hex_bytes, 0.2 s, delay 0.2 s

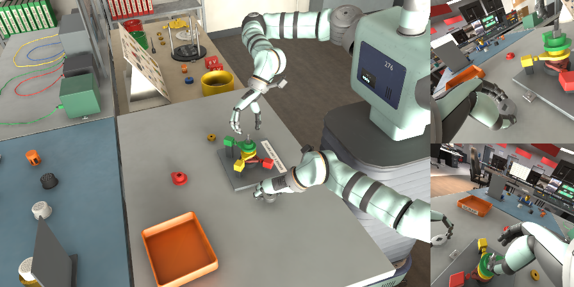R 55 609 770, 11 92 -37, -96 1 -27, 41, tips 12 13 105, 20 67 105, 6 67 106. L 101 718 607, -4 94 34, 99 0 10, 31, tips 13 -17 104, 20 -60 105, 6 -61 105. Base. Camera 754, -5 65 76, 100 7 0

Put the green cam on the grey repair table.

79E8078E47E28087F0A197FF8698008007988008017938017F4806832800800800CD07F58A983880A7AD8128007AE819800800800
